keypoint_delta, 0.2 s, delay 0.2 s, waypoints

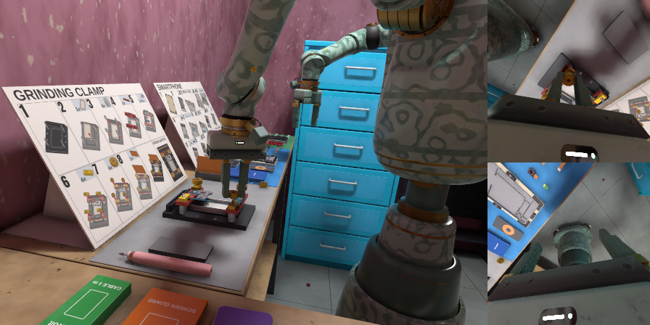R 236 160 1166, 0 100 0, 70 0 71, 110. L -5 232 611, 0 100 1, -97 0 -25, 22. Base. Camera 310, 2 27 96, 100 -7 0

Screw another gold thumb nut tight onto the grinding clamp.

R500500500 L500509501510500501491500496 B500500500
